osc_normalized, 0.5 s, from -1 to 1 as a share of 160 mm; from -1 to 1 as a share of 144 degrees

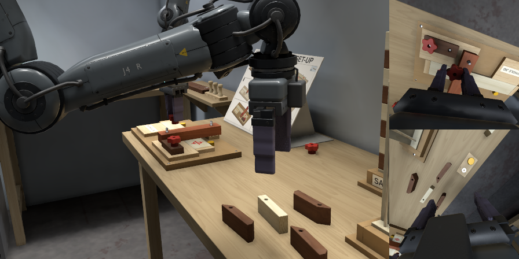R 451 -49 999, 0 0 -100, 0 -100 0, 94. L 24 447 919, 0 0 -100, -79 61 0, 36. Base. Camera 610 -675 1222, -41 87 -27, 91 41 -6

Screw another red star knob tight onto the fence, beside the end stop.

[0.000, 0.000, 0.000, 0.000, 0.000, 0.000, -1.00, -0.225, 0.089, -0.081, 0.000, 0.000, 0.053, 1.00, 0.000, 0.000, 0.000]
